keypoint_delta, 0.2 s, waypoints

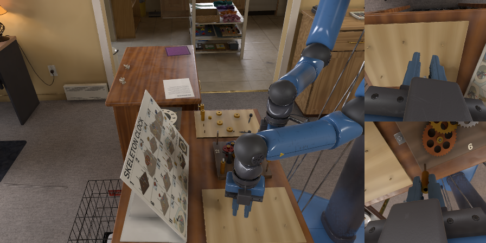R 279 636 713, 0 100 0, 22 0 97, 14. L 147 661 497, 0 100 0, -98 0 20, 20. Base. Camera 752, -1 58 81, 100 2 0

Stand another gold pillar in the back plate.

R500502500503501514497501486 L500500500 B500500500
